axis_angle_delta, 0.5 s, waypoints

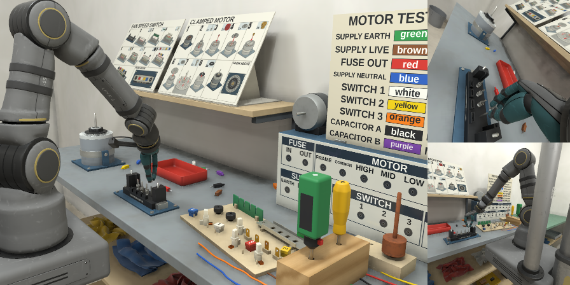R 417 153 83, 3 3 -100, 71 71 4, 3, tips 13 31 105, 20 47 106, 6 47 106. Base. Camera -135 -810 442, 61 76 -23, 78 -63 0

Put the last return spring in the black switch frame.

position: 0.0 -0.1 -0.8; rotation: 0.63 0.77 -0.06 1.1; gripper: 0.0; thumb: 0.0 0.4 -0.1; index: -0.1 -0.2 -0.1; middle: 0.0 -0.2 -0.1
base: 0.0 0.0 0.0
